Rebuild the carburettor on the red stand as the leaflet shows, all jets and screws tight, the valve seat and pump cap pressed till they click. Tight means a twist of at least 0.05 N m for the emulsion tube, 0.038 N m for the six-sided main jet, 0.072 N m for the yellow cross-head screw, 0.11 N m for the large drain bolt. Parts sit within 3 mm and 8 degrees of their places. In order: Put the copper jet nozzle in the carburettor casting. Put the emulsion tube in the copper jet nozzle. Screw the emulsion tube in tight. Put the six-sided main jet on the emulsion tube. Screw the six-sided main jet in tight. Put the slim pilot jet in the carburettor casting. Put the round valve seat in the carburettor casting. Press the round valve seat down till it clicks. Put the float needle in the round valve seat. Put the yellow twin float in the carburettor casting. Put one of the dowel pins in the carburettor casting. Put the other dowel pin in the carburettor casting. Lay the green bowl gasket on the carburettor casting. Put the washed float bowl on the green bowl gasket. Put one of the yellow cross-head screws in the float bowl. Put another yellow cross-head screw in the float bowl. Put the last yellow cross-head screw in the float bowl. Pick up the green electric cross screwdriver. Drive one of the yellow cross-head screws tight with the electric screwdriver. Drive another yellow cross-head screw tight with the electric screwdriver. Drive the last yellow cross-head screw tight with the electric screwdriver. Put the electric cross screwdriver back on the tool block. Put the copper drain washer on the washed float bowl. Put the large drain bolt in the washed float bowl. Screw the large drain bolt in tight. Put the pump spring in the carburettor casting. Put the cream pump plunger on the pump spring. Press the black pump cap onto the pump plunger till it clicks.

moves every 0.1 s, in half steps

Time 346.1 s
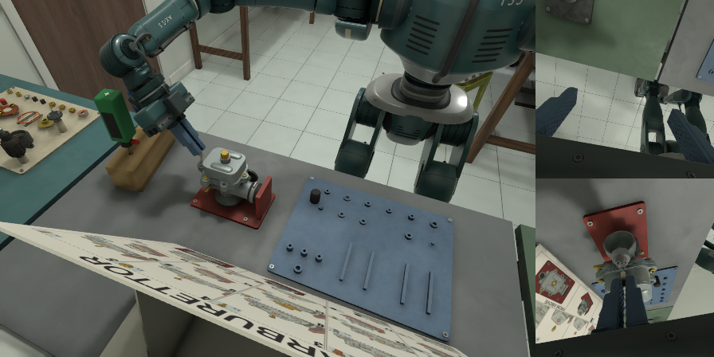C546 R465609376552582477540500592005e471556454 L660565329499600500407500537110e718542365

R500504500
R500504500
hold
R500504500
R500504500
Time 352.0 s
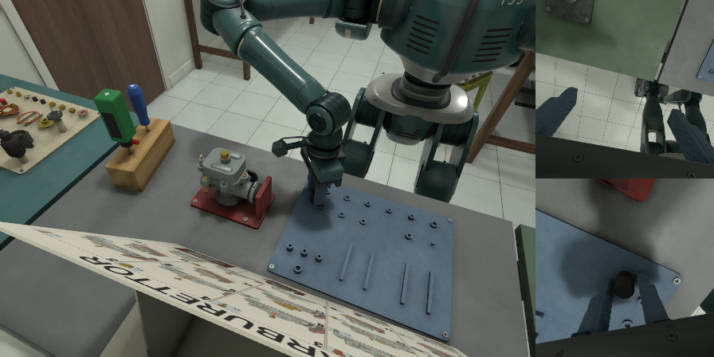C546 R526636368500600500476500597031e479554419 L660565329499600500407499537110e718542365

hold
hold
hold
hold
hold
R500480500
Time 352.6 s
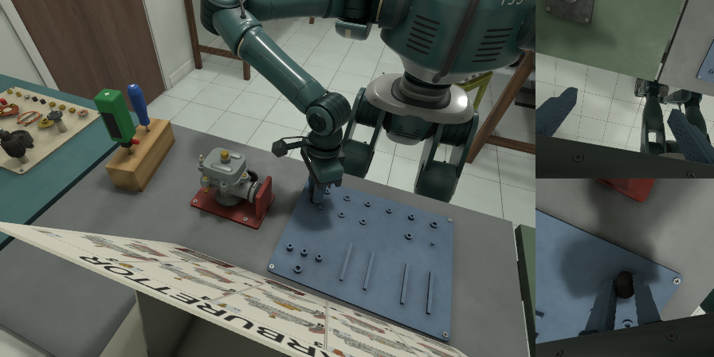C546 R526635368500600501476499597021e479554419 L660565329499600500407499537110e718542365

R497458499
R489432501500502500500
R477416503500506500500
R454418508502516499500
R433426510503524501500
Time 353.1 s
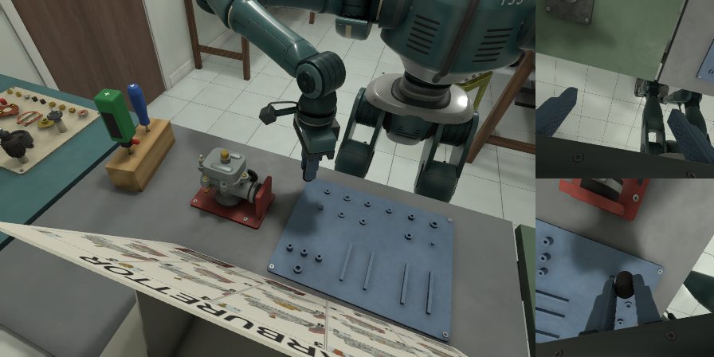C546 R518616369501600501485500599021e476547427 L660565329499600500407499537110e718542365

R422432511501528502500e489478557
R418436511500528500500e491482556
R416442512500528500500
R412448512501528502500
R405460513501528502500
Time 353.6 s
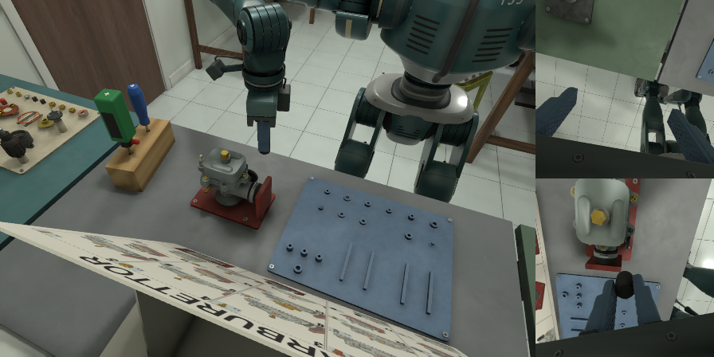C546 R495600372500600501511499599021e473544442 L660565329499600500407499537110e718542365

R401470513500530500500
R400484516500528500500
R402494515501526502500
R413500511501524502500
R429504510501520502500e500500504
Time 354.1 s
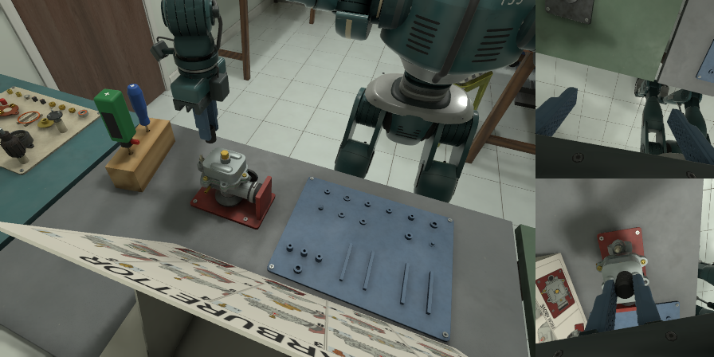C546 R469597375501600501536499593021e472546449 L660565329499600500407499537110e718542365

R454514506501514502500e501498506
R477524503
R491530500500502500500
R497532499
R500530500
